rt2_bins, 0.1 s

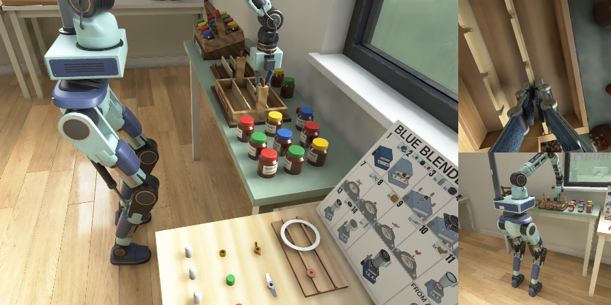R 570 -126 845, 0 1 -100, 100 7 0, 4. Base. Camera 243 -1146 1395, 17 78 -60, 98 -18 4

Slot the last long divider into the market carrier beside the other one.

0 128 128 128 128 128 128 255 128 128 128
